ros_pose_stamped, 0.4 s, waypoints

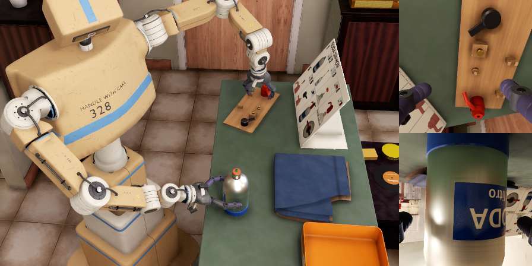R 473 119 94, 51 79 -34, -84 55 0, 110, tips 0 -64 146, 0 63 147. L 313 566 159, -6 25 -97, -97 -23 0, 71, tips 0 44 146, 0 -43 146. Base. Camera 1022 -728 1326, -45 57 -69, 80 60 -4
right_pose: {position: {x: 0.4725, y: 0.1188, z: 0.0944}, orientation: {x: -0.388, y: 0.721, z: 0.274, w: 0.505}}
right_gripper: {position: 0.1098}
right_thumb: {thumb_x: 0.0000, thumb_y: -0.0637, thumb_z: 0.1458}
right_index: {index_x: 0.0000, index_y: 0.0627, index_z: 0.1470}
left_pose: {position: {x: 0.3127, y: 0.5662, z: 0.1592}, orientation: {x: -0.778, y: 0.614, z: 0.104, w: 0.082}}
left_gripper: {position: 0.0713}
left_thumb: {thumb_x: 0.0000, thumb_y: 0.0444, thumb_z: 0.1464}
left_index: {index_x: 0.0000, index_y: -0.0435, index_z: 0.1465}
base: {forward: 0.0000, left: 0.0000, turn_left: 0.000}

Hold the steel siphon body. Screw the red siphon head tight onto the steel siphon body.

right_pose: {position: {x: 0.4819, y: 0.1334, z: 0.0841}, orientation: {x: -0.391, y: 0.720, z: 0.276, w: 0.503}}
right_gripper: {position: 0.1105}
right_thumb: {thumb_x: 0.0000, thumb_y: -0.0645, thumb_z: 0.1462}
right_index: {index_x: 0.0000, index_y: 0.0630, index_z: 0.1469}
left_pose: {position: {x: 0.2585, y: 0.7031, z: 0.1143}, orientation: {x: -0.802, y: 0.568, z: 0.152, w: 0.106}}
left_gripper: {position: 0.0719}
left_thumb: {thumb_x: 0.0000, thumb_y: 0.0442, thumb_z: 0.1464}
left_index: {index_x: 0.0000, index_y: -0.0445, index_z: 0.1467}
base: {forward: 0.0001, left: -0.0002, turn_left: 0.000}
